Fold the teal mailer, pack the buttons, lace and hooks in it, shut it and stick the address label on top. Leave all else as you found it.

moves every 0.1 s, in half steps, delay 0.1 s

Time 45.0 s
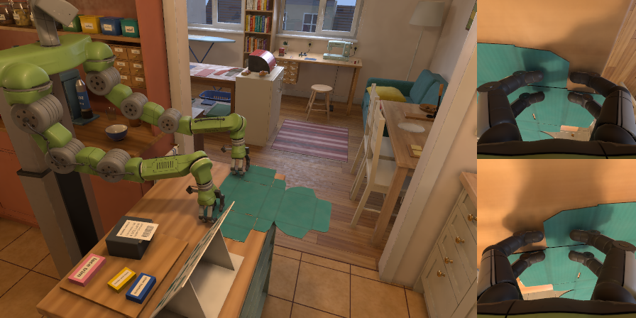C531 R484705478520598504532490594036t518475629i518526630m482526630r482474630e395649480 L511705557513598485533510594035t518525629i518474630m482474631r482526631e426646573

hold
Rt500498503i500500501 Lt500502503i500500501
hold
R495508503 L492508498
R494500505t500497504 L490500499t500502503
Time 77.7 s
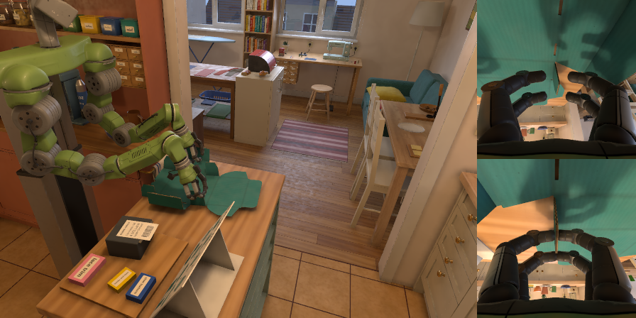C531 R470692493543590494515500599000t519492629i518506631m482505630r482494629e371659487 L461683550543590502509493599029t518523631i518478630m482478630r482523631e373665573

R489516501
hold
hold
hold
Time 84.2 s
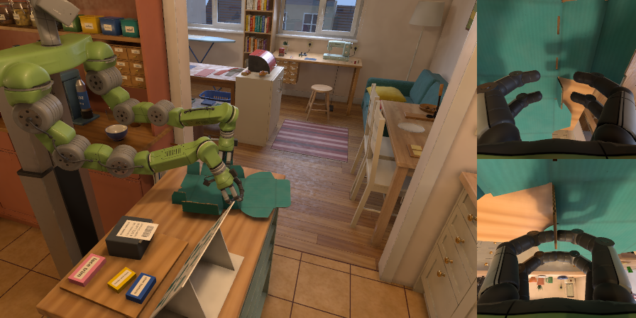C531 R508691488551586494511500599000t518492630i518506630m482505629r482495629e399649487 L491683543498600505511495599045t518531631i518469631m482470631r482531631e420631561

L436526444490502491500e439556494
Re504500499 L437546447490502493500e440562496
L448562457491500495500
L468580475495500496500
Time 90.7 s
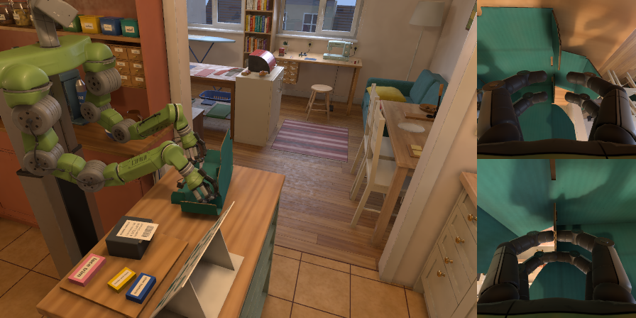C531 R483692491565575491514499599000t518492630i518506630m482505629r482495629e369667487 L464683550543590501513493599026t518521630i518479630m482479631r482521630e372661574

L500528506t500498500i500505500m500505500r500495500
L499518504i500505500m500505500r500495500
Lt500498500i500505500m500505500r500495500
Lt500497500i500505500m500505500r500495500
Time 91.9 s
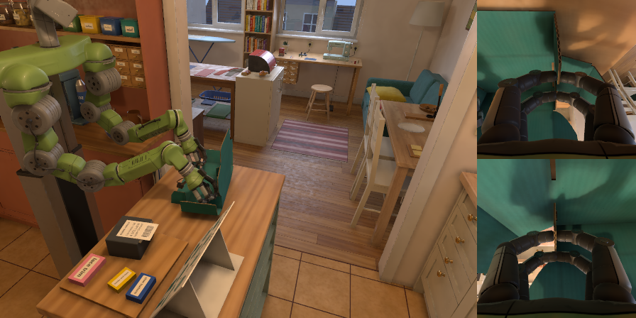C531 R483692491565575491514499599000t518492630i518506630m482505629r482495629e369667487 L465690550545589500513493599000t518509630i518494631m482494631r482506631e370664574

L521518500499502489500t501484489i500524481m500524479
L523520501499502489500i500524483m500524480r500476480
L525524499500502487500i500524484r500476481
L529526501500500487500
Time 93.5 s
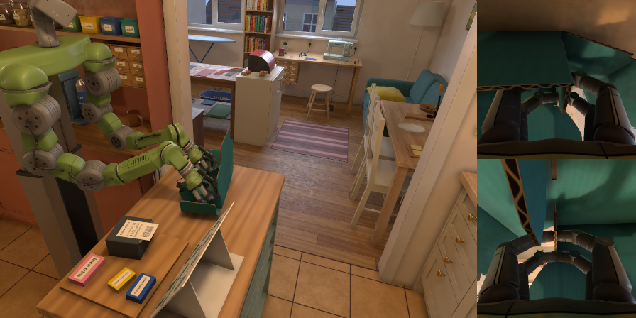C531 R483692491565575491515499599000t518492630i518506630m482505629r482495629e369667487 L478696547568573496513493599000t519509630i518495629m482495629r482505629e366672576

L501504503501504504500t500497499i500505498m500505498r500495498
L497498503502502507500t500501500i500500501m500500501r500500501
L491490503503500509500t500502500i500499500m500499500r500501500
L486484504502500513500t500502500i500498500m500499499r500502499
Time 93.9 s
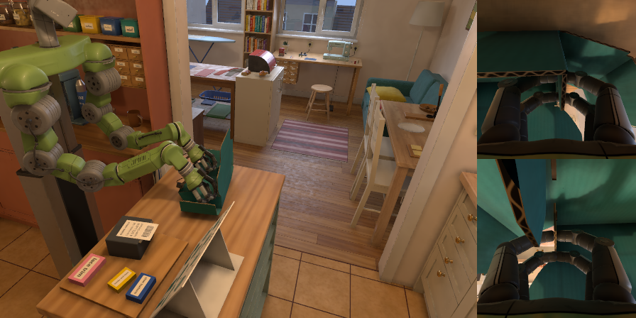C531 R483692491565575491515499599000t518492630i518506630m482505629r482495629e369667487 L477695548566575495515494599000t519510630i518494629m482494631r482506630e367671576

Re494504500 L482478503502500513500t500503500i500497500m500498499r500502499e514492494
L471470506503498511500t500506500i500492500m500492499r500508499
L460466508501498509500t500507500i500490500m500490500r500509500
L451468510502500507500t500504501i500491501r500508501
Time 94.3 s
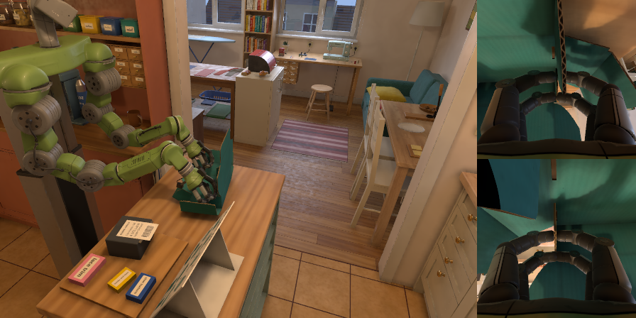C531 R483692491565575491515499599000t518492630i518506630m482505629r482495629e369666487 L474691548560580496515493599004t519513630i518492629m482493630r482508630e369669575

L451474510m500494501r500505501
L471484506501500504500
hold
L502502501
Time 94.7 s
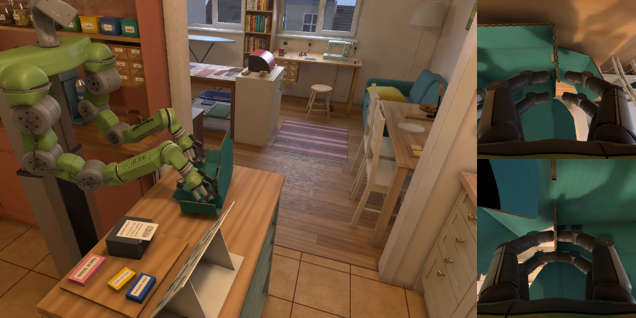C531 R483692491565575491515499599000t518492630i518506630m482505629r482495629e369666487 L463685550557582497515493599019t519518631i518483630m482483630r482517630e364667577

L503502499500500500500
hold
Lt500496499i500502500m500503500r500498500
L504502499t500494499i500505500m500505500r500495500
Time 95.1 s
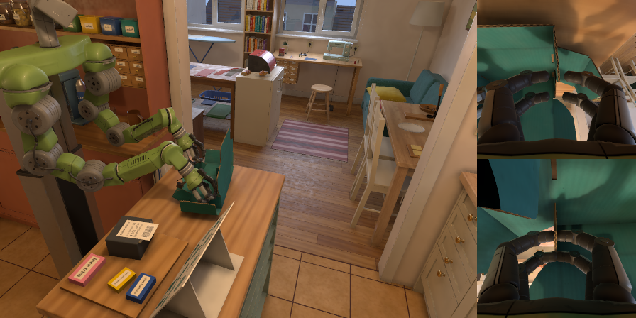C531 R483692491565575491515499599000t518492630i518506630m482505629r482495629e369666487 L463685550556583498515493599019t519518631i518482630m482482631r482518630e364667577

L507504498
L508504496t500496500i500505500m500505500r500495500
L506504495i500505500m500505500r500495500
Lt500498500i500505500m500505500r500495500
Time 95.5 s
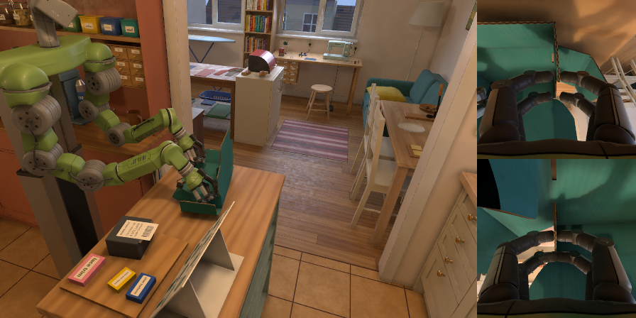C531 R483692491565575491515499599000t518492630i518506630m482505629r482495629e369666487 L464685550556583497515493599008t519511630i518488630m482487631r482512630e365667576

L504504499t500497500i500505500m500505500r500495500
L515508498499500502500t500497500i500505500m500505500r500495500
L524512497500500506500t500496500i500505500m500505500r500495500
L533512495501498509500t500498498i500504497m500505497r500496497
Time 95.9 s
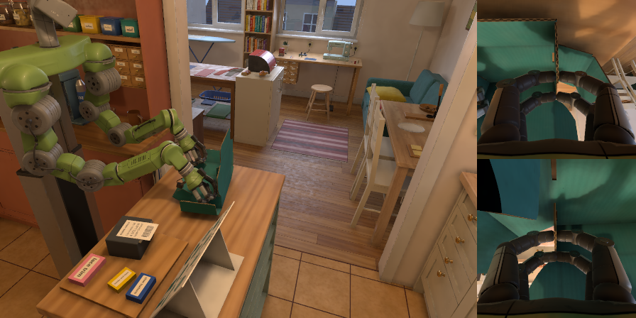C531 R483692491565575491515499599000t518492630i518506630m482505629r482495629e369666487 L466686549555583497515493599000t519509631i518493631m482493631r482507631e366667576

L537512495501498509500t500492494i500514491m500514490r500486490
L539516495501500509500t500486489i500522482m500522481r500478481
L537518495501500511500t500484488i500524481m500523480r500477480
L537522495499500510500m500524481r500477482
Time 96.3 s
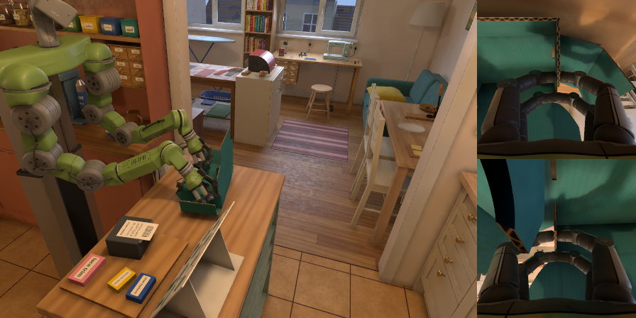C531 R483692491565575491515499599000t518492630i518506630m482505629r482495629e369666487 L473688548549587498515494599000t519508629i518494629m482495629r482505629e375665573

L537526497495500509500t499484489
L532528497495500509500i500524483
L528528498495500509500
L521526500496500507500
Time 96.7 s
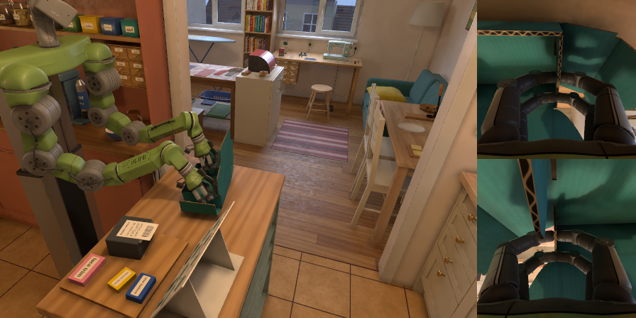C531 R483692491565575491515499599000t518492630i518506630m482505629r482495629e369666487 L479692547542591496515498599000t518508630i518494629m482495629r482505629e384662571

L516522501496500505500
L511516499
L506518500t501483487
hold
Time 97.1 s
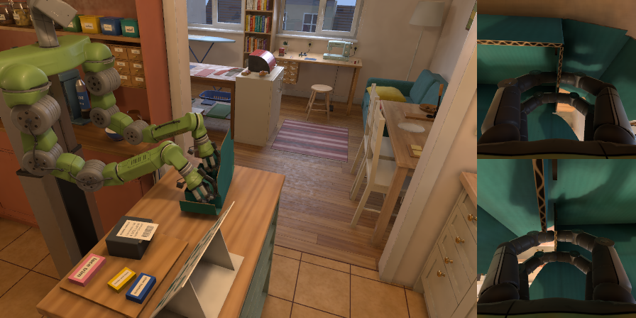C531 R483692491565575491515499599000t518492630i518506630m482505629r482495629e369666487 L482694547540592494515500599000t518508630i518494629m482495629r482505629e387661571

hold
R496526501t500515488i500477482m500478484r500522483 L503526499500500500500
R496518501t500507495i500488493m500489494r500511494 L498532499501502498500
R496506501t500499500i500499500m500499500r500501500 L498532499500502500500
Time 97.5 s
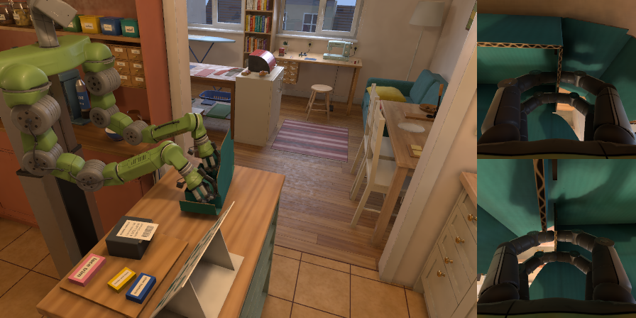C531 R483692491565576491515499599000t518492630i518506630m482505629r482495629e369666487 L482694547541591494515500599000t519508630i518494629m482495629r482505628e387662571

R496490501i500501500m500501500r500499500
R498458499t500498500i500502500m500502500r500499500
R495426494t500498499i500502499m500502499r500499499
R482426476508498507500t500496499i500504499m500503499r500497499
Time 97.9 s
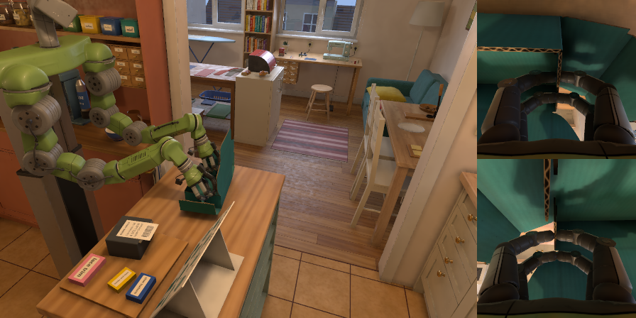C531 R482686491564576491514500599001t518490631i518507631m482507630r482493630e370665487 L482694547543590493516500599000t519508630i518494629m482495628r482505628e385662571

R466446456520498517500t500491500i500511500m500509500r500490500
R456464440526498523500t500487500i500515500m500515501r500484501
R453480429528498523500t500484501i500518500m500519501r500480501
R464494420526498523500t501488501i500514500m500515501r500484501
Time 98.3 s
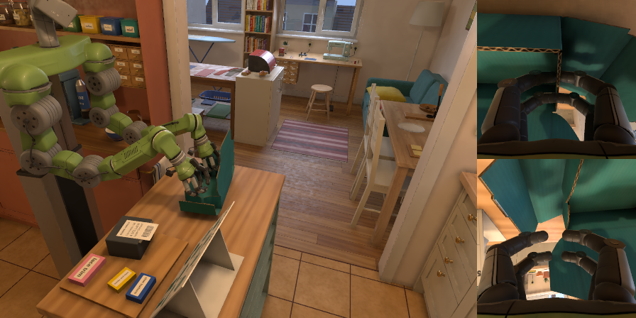C531 R475676483556583501514490599019t518481630i518516630m482515629r482485630e371659483 L482694547543590493516500599000t519508630i518494629m482495628r482505628e386662571

R479506414525498522500i500509500
R492514412523498520500r500496500
R499516416520498517500m500502500
R499512448511498512500t500500499
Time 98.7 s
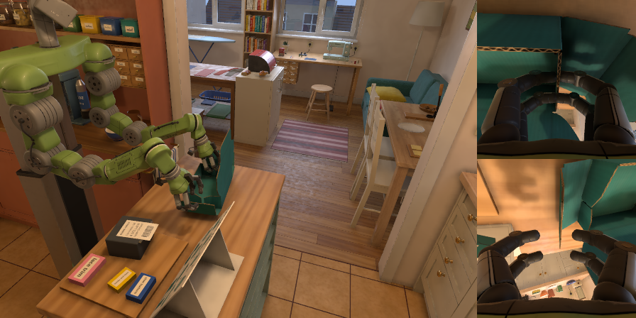C531 R468677463542589520515472595045t519469631i518530630m482529630r482470631e374652473 L482694547543590493516500599000t519508630i518494629m482495628r482506628e386662571

R501504482503500505500
hold
hold
hold
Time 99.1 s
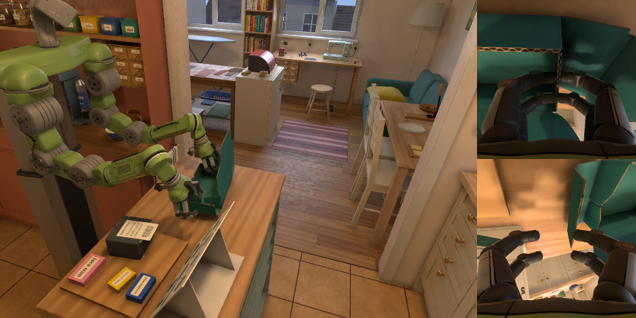C531 R468677459539589523516469594045t519469631i518530630m482530630r482470631e377650469 L482694547543590493516500599000t519508630i518494629m482495628r482506628e385662571

hold
R502502501
R506504502
R506504502
hold
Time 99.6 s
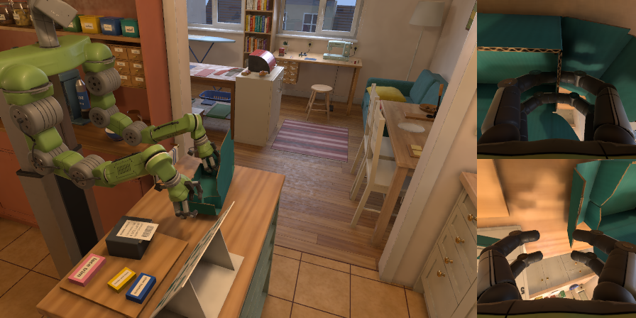C531 R469678459539589523516469594045t519469631i518530630m482530630r482470631e377650469 L482694547543590493516500599000t519508630i518494629m482495628r482506628e385662571

hold
R498520493510502495500
R496540484519502491500
R497548482524502491500
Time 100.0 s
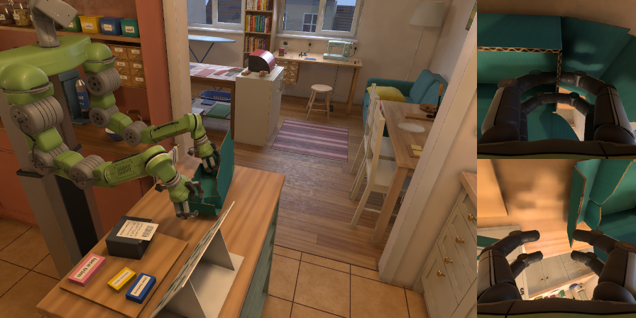C531 R469679459540588525516467593045t519469631i518530630m482530630r482470631e377651468 L482694547543590493516500599000t519508630i518494629m482495628r482505628e385662571

R496548484524504489500
R499554491523504488500
R502556507523504488500
R508544542521504492500
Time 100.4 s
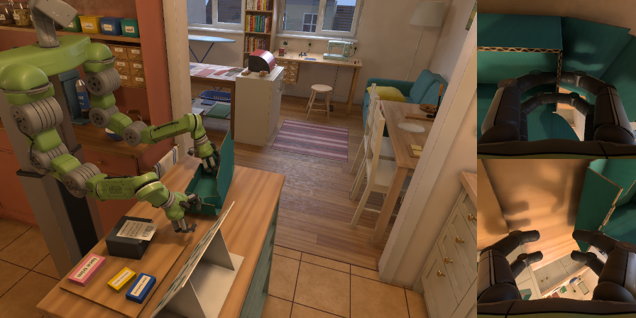C531 R468690456547579539514450585045t519469631i518530630m482530630r482470631e372657466 L482694547543590493516500599000t519508630i518494629m482495628r482506628e385662571

R514524576518502495500
R516508578516500496500 Li500524481
R512502564513500498500
R509498551
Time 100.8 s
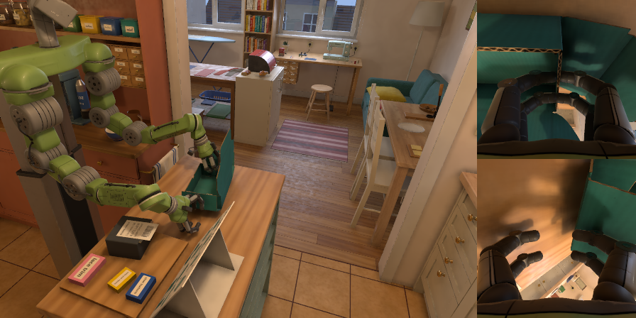C531 R470695468551570549513437577045t519469631i518530630m482530630r482470631e369662469 L482694547543590493516500599000t519508630i518494629m482495628r482506628e385662571

R507498546i500502502
R507494544i500504504
R507488544i500506506
R507484540496502499500i500508507
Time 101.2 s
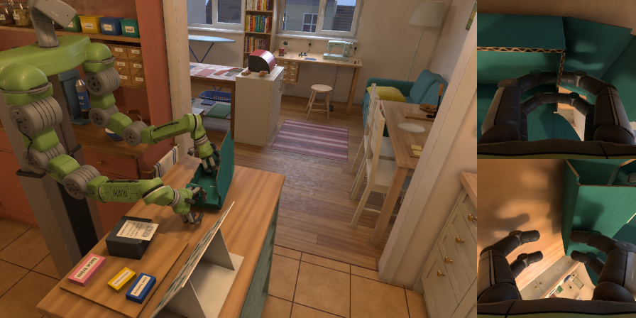C531 R472692476552568552513434574040t519469631i518526626m482530630r482470631e368662471 L482694547543590493517500599000t519508630i518494629m482495628r482506628e386662571

R506482535493506496500i500507506
R506482533487508494500i500506504
R506482533480508492500
R508490536474508490500
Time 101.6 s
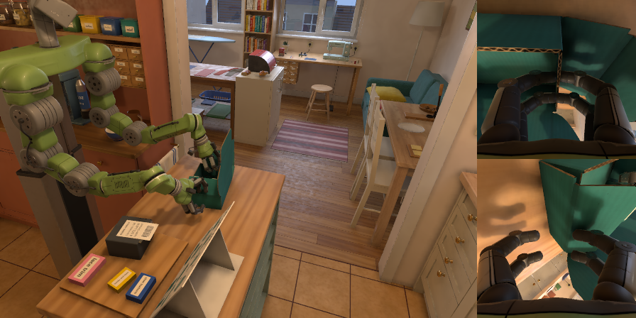C531 R473687484555569547513437577045t519469630i518531631m482530630r482470631e366662475 L482694547543590493517500599000t519508630i518494629m482495628r482506628e385662571

R507498538470510489500i500504502
R507504538468510490500
R506510535466510489500
R504512526469508491500i500501501 L496528501
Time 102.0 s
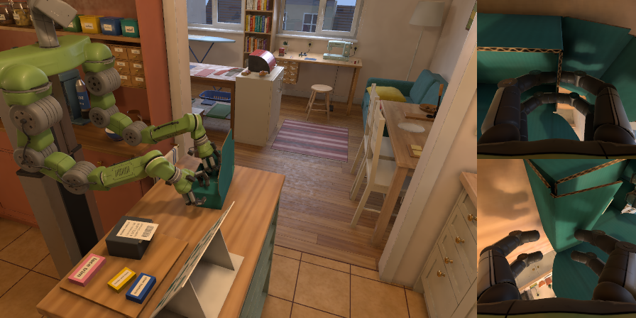C531 R474686490562572531514450586048t519469630i518533632m482530630r482470631e362664480 L482694547543590493517500599000t519508630i518494629m482495628r482506628e386662571

R504512516475504492500i500499500 L496526501499500502500
R503510511478504495500 L496524501500500500500
R501510511478504495500i500498499 L496522501
R501508509479502494500i500498499 L496520501500498500500
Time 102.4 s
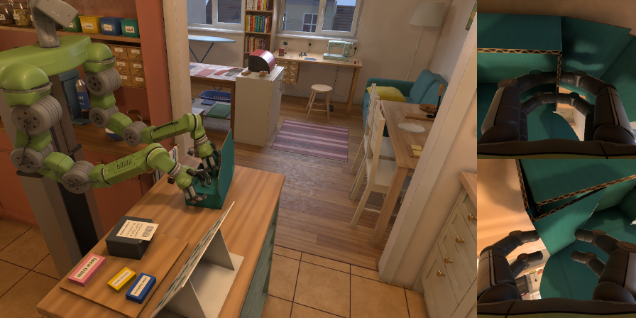C531 R474688495568572512516469594048t519469630i518533632m482530630r482470631e359666484 L482694547544590493517500599000t519508630i518494629m482495628r482505628e385663572

R501508504479502494500i500498499 L496516501
R501506504481502494500i500498499 L496514501500500500500
R499506504481502494500 L496512499
R499506504479502494500t499501500i500498500 L496512499499500497500
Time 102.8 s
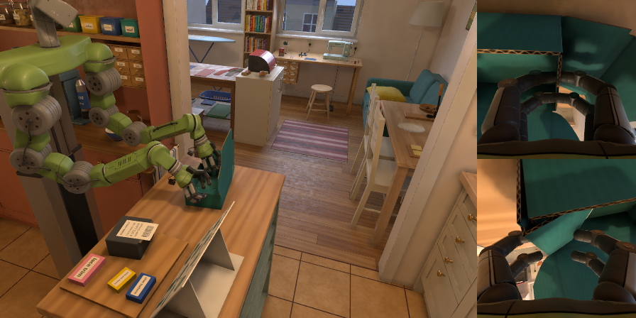C531 R475689495571570500516483597047t519469630i518531631m482530630r482470631e357667485 L482694547545589493516500599000t519508630i518494629m482495629r482505628e384663572

R499506504479502494500i500497499m500497499r500503499 L496510499
R499504504479500494500t500503499i500494498m500494498r500506498 L496508501
R499504502478500495500t500505499i500493498m500492498r500508498
R499506502473500498500i500494499m500495499r500505499
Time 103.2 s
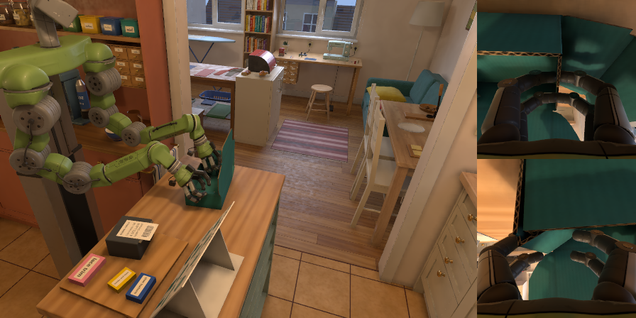C531 R475690496574566490516497599045t518469630i518530630m482528629r482472630e356669486 L482694547546589492517500599000t519508630i518494629m482495629r482505628e383664572

R499508504470500503500m500497500r500505499
R499506504478500504500i500498501m500500501r500503500
Rt501500500i500500501m500501501r500502500
Ri500501501m500502501
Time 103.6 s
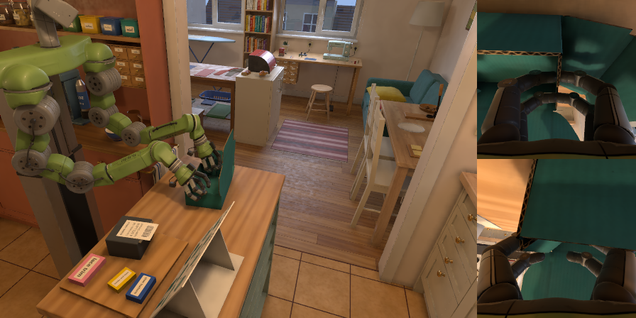C531 R475691496574563477516515597037t518473630i518526629m482523629r482473630e357669488 L482694547546589492517500599000t519508630i518494629m482495629r482505629e383664572

Rt500499500m500502501r500502500
Rt500501500i500499500m500499500r500505499
R501502503t500507498i500490497m500490496r500514495 L496506499502498507500
R503500503t500514494i500480491m500480490r500523488 L496506499504498516500
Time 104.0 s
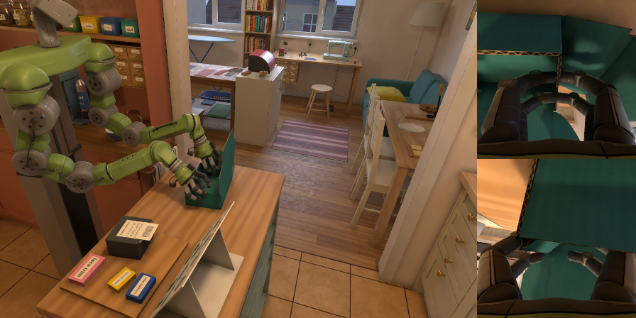C531 R475691496574563477516516597039t519472630i518526630m482525630r482473630e357669488 L482694547546589492517500599000t519508630i518494629m482495629r482505629e383664572

R503500503t500518491i500475486m500477486r500529482 L498506499502500513500
R501500503502500501500t500514493i500482490m500484491r500526484
R499500504503500499500t500513496i500484494m500489496r500525486
R497500503504500499500t499512497i500484495m500494502r500517493
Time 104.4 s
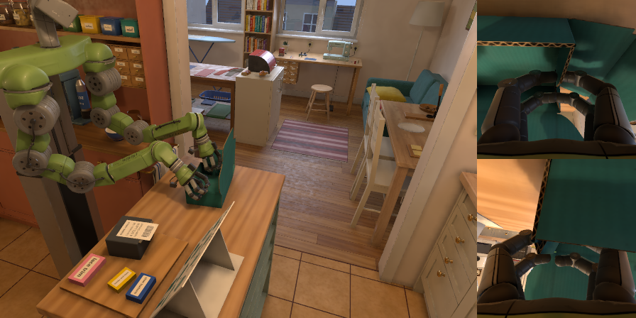C531 R475691495574563477517516597013t519484626i518513624m482503618r482488624e357669488 L482694547539592494517499599000t519509631i518494629m482495629r482505628e387661571

R498500499506500500500t499514495i500484495m500490499r500513497
R499500496509500499500t499517491i500482491m500487495r500515494
R499500496509500499500t500519489i500479489m500484492r500517491
R499500496509500499500t501519489i500478487m500483490r500518489
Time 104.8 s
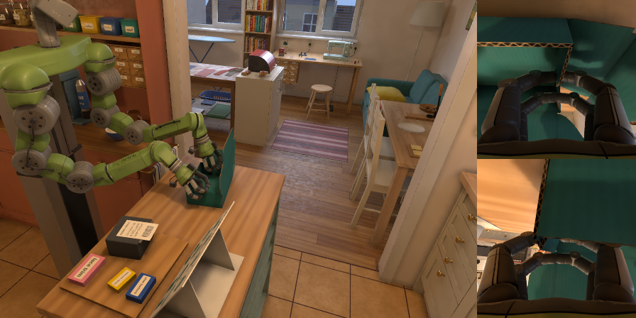C531 R475690495574564480517511598011t518485629i518512628m482505625r482494625e357669488 L482694547539592494517500599000t519509631i518494629m482495629r482505628e387661571

R497498495509500499500i500477486r500518488
R497498495509500499500t501518488m500482488r500518487
R498500493509500499500
R497500491509500499500i500476484
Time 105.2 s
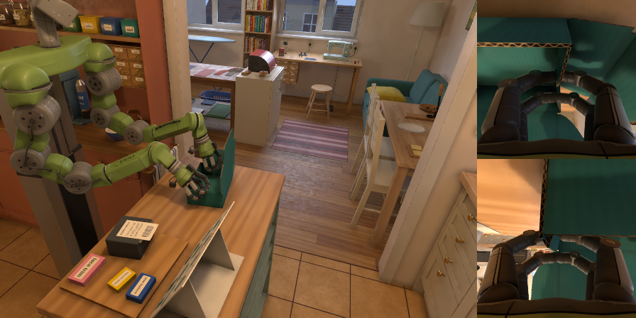C531 R475690495575564484517504598009t519487630i518512630m482505626r482495627e356669487 L482694547539592493517500599000t519509631i518494629m482495629r482505628e387661571

R497500491
R497500491
R498500493
R498500493
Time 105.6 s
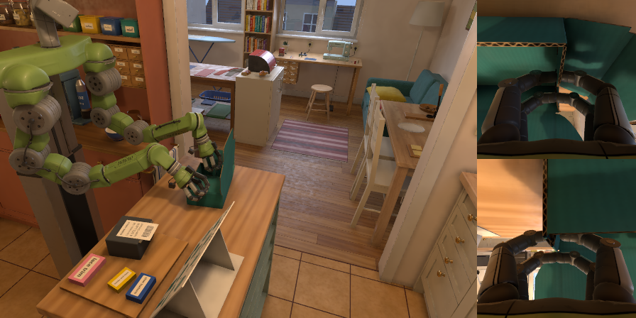C531 R475690493575564487517500599008t519488630i518512630m482505626r482495627e355669486 L482694547540592493517500599000t519509631i518494629m482495629r482505628e387661571

hold
R497500495
hold
hold
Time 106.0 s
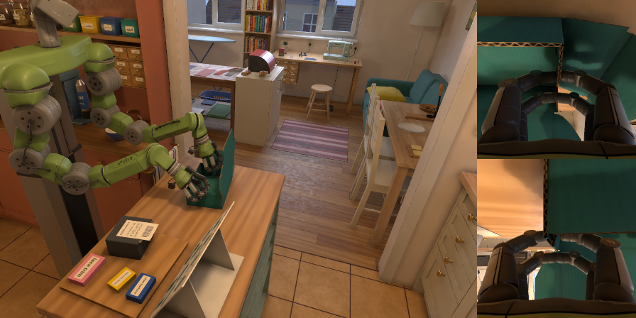C531 R475690493575564487516500599008t519489630i518512630m482505626r482495627e354669486 L482694547540592493517500599000t519508631i518494629m482495629r482505628e387661571

hold
R497504495t500513490i500478486m500485490r500516489 Lt499485488i500521485m500520485r500479486
R495508494499502497500t500511492i500480488m500487492r500513491 Lt499486489i500519487m500518487r500481488
R495516494i500482489m500489493r500512492 Lt499487490i500517488m500517488r500483489
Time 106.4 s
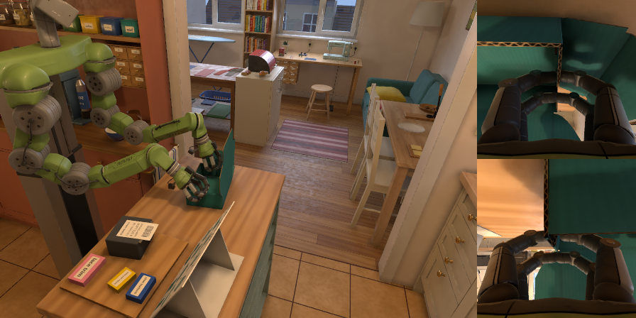C531 R475690492576564487517500599008t519489629i518512630m482505626r482495627e354669486 L482694547540592493517500599000t519508630i518494630m482495629r482505628e387661571

R497524495t499509493i500483490m500490494r500511493 Lt500488491i500516489m500516490r500484490
R497532495t499509495i500484492m500491495r500510494 Lt500489492i500515490m500515491r500485491
R497540497495500503500t499508495i500485492r500509494 Lm500514491
R497544497491500503500t500508496m500492495 Lr500486491
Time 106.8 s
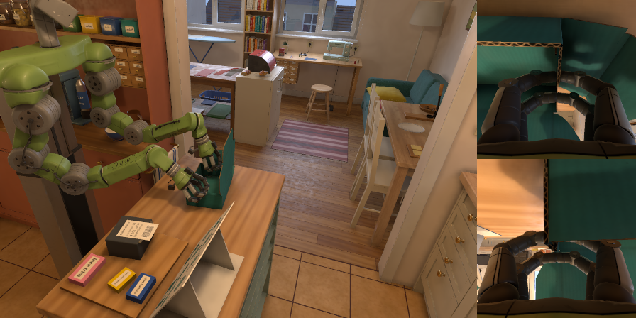C531 R475690492577563487517499599007t519489628i518512629m482505626r482495627e354670486 L482694547540592493516500599000t519508630i518494630m482495629r482505629e387661571

R497548497490500505500t500507497m500492496r500508495 Lt500490492i500514491r500486492
R496548499487500507500
R494546498485502508500
R494546498487502509500i500488494r500508497 Lt499490493i500513492m500513492
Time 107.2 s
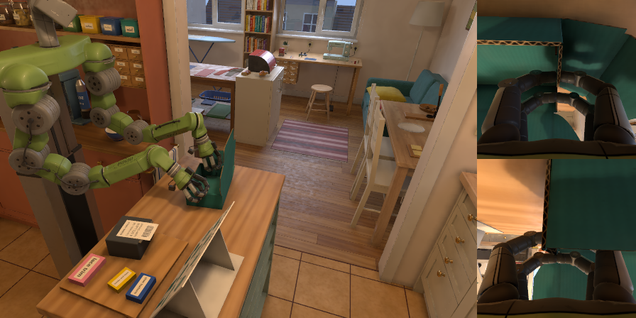C531 R475691492577562483517506598005t518489628i518510628m482506625r482495626e354670486 L482694547539592493516500599000t519508630i518494630m482495629r482505629e387661571

R495544496489500507500m500492498 L498508499r500487492
Rr500508497
hold
R495542496496500505500
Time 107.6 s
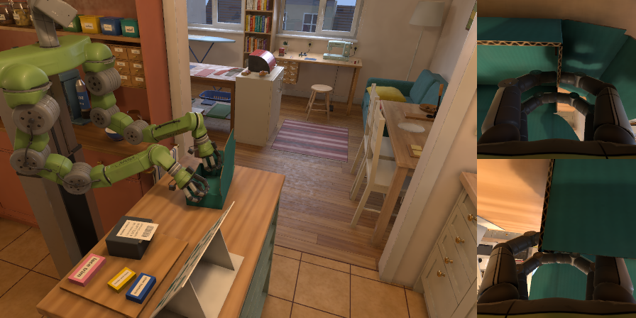C531 R475691492576562479518512598006t518489628i518510628m482505625r482494626e355670487 L482694547539592493516500599000t518508630i518494630m482495629r482505629e387661571

hold
hold
R498534493514498502500 L500500500t501492495i500511494m500511494r500489494
R500528492527498500500 L500492500t500497498i500504498m500504498r500496498
